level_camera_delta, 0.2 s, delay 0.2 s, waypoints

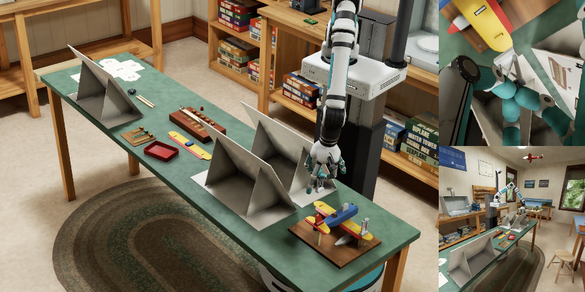R 356 1205 1727, -7 99 8, -65 -11 75, 3, tips 0 -8 132, 89 -29 145, 7 8 134, -7 8 134, -90 -29 145. Base. Camera 1395, 0 53 85, 100 0 0

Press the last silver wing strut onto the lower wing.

R514547496500506500497t500504497i501500499m497496497r505495495l500500500 B500500500
